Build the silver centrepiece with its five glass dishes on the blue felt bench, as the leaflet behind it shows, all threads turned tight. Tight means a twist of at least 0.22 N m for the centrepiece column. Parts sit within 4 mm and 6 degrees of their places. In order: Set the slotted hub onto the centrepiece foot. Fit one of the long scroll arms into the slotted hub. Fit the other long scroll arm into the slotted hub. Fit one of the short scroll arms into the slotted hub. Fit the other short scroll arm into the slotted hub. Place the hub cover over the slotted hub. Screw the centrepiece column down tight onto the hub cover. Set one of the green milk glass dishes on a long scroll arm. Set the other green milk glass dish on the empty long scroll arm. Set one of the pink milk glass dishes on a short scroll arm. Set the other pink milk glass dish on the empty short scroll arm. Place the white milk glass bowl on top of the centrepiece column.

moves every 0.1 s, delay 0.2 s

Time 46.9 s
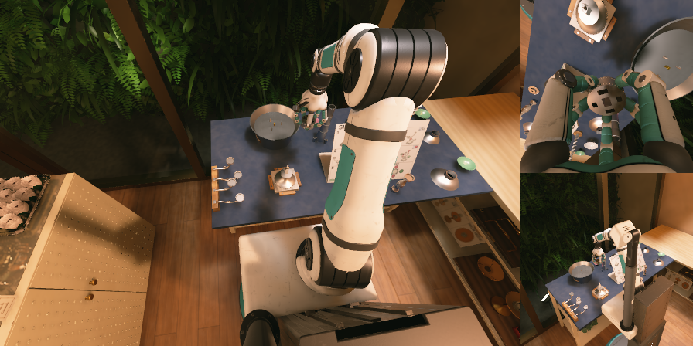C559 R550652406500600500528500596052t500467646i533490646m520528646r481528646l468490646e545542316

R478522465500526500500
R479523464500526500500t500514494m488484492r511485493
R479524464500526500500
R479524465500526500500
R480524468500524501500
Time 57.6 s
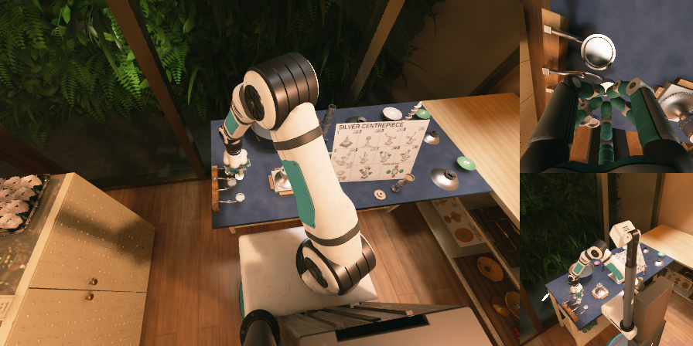C559 R474696374500600500588500453014t500482642i513495641m509511640r492511641l488495640e509553321

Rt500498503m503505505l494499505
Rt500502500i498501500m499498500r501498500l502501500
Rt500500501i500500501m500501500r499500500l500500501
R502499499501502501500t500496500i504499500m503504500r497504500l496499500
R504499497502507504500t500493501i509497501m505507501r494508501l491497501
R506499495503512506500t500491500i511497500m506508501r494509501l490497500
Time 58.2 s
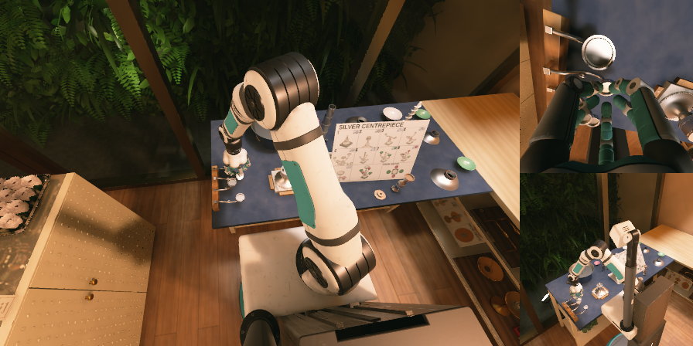C559 R474696375500600500588500453024t500479646i518494646m511516646r489515646l482494646e509553321

R506499494504514507500
R505499494504514507500m503504500
R505499495504513508500i502499500
R506499495503513508500
R507499495502513508500
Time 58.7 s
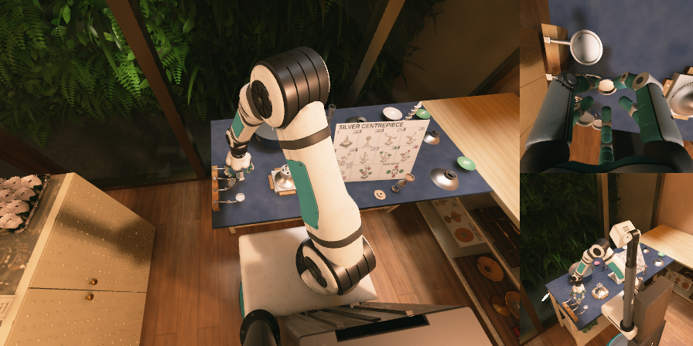C559 R476696373490599507576512437046t500469647i530491646m518525647r482525647l471491646e512550319

R505499496502511507500
R503499497501506504500
hold
hold
R502493499501497499500
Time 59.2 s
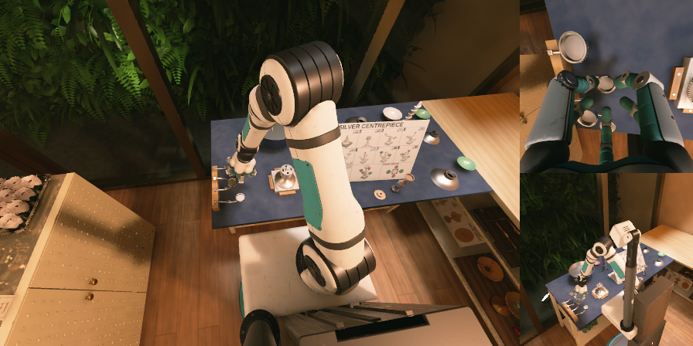C559 R478696371480597513560523423047t500468647i530490646m518526646r482526647l471490646e515547317

R503488498503491498500
R503490497506475496500
R502497498508458494500
R501499500509450493500
R501499500510449493500
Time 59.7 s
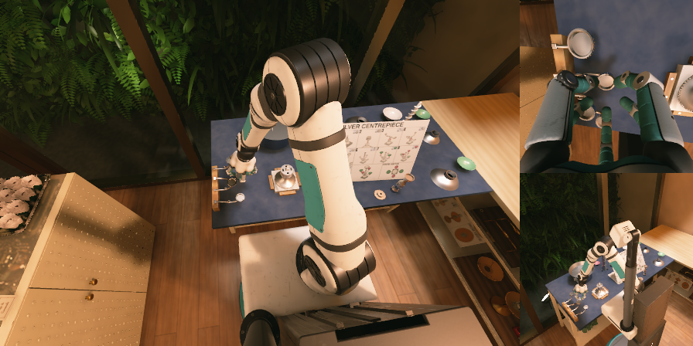C559 R478693371481597514573524436047t500468647i530490646m518526646r482526647l471490646e517545315

R501499499510448493500
R501499499510448493500
R501499500510449493500
R501499500510449493500
R501499499510448493500
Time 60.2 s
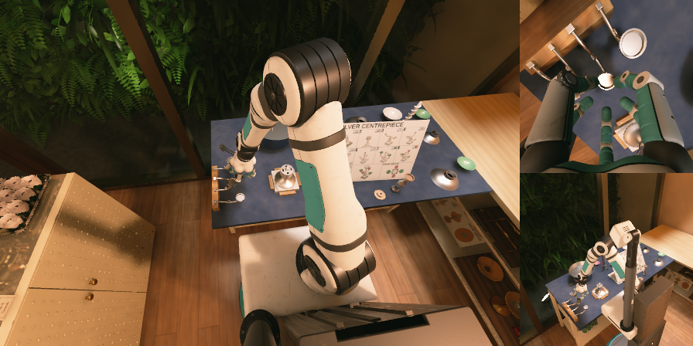C559 R478693371481597514595515526047t500468647i530490646m518526646r482526647l471490646e517545315

R501499499510448493500
R502499499510449493500
R501499499510449493500
R500503500508458494500
R499510501504478497500
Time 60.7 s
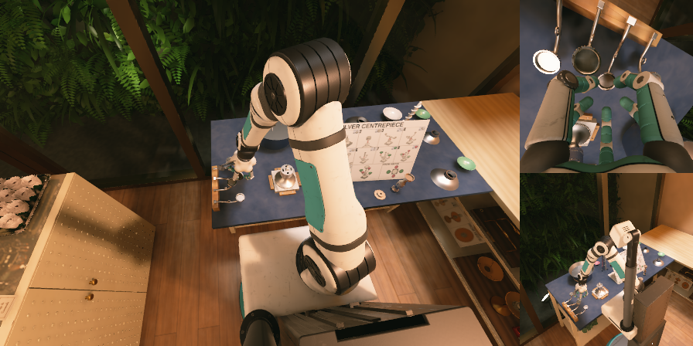C559 R478693371481597513534494594047t500468647i530490646m518526646r482526647l471490646e517545315

R498516501
R497520502
R497519502
R498516501501500500500
R498512501
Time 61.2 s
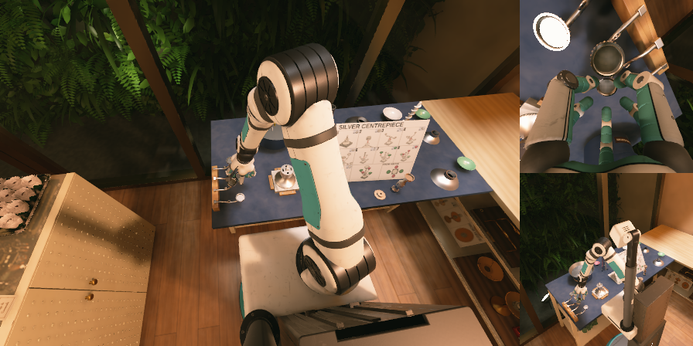C559 R477699372481597513496486599047t500468647i530490646m518526646r482526647l471490646e514549319

R499510501
R500507501
hold
hold
hold
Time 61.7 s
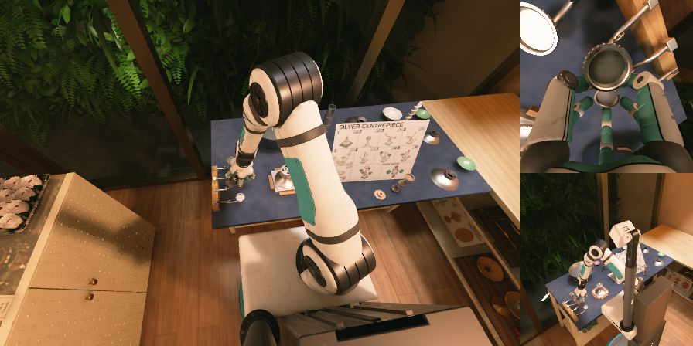C559 R476706373481597514496485599047t500468647i530490646m518526646r482526647l471490646e511554324

Rt500503500i497501500m498498500r502497500l503501500
Rt500507500i494502500m496495500r504494500l506502500
Rt500510500i491503500m495492500l509503500
Rt500505500i495502500m497496500r503495500l505502500
Rt500500499i501500500m501500500r503495500l505502500
Rt500505497i495502497m496494497r504495497l505501497
